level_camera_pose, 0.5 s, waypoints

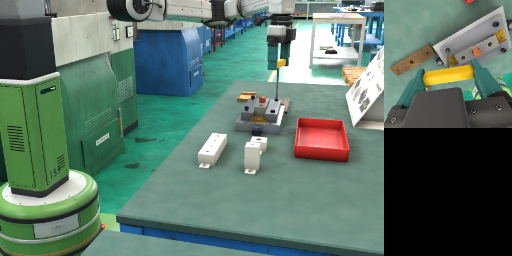R 275 221 1325, 0 100 0, -57 0 -82, 83. Base. Camera 398, 0 31 95, 100 1 0
R569555581500600500443500418083 B500500500

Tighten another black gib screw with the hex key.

R569556581500600500400500510073
